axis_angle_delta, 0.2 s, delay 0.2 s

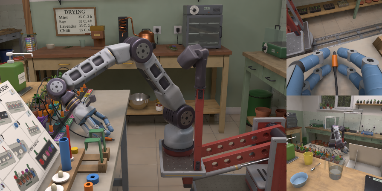R 614 378 829, -74 20 -65, 26 97 0, 12, tips 18 -15 147, 18 14 146, -18 14 146, -18 -14 146. Base. Camera 437 1382 1295, 3 -95 -30, -100 -2 -2

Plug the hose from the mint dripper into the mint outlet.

position: 0.0 0.0 -0.4; rotation: 0.04 -0.97 -0.26 0.1; gripper: 2.8; thumb: 0.0 -0.8 0.0; index: 0.0 0.9 0.0; middle: 0.0 -1.5 -0.6; ring: 0.0 1.4 -0.6
base: 0.0 0.0 0.0
